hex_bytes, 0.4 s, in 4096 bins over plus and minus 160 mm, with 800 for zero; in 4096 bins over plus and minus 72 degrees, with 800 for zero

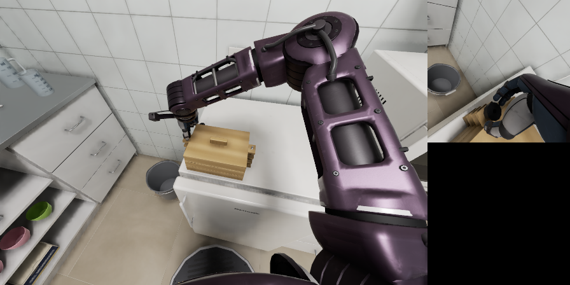R -95 397 377, 3 99 -15, -13 15 98, 34, tips 12 16 104, 20 63 105, 6 63 105, -8 34 54, -18 32 48. Base. Camera 513, 0 77 64, 100 0 0

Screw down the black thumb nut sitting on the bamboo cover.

8198017FA80174430993C8008008008008008008008008008017FE80D7FE80A80D800800800
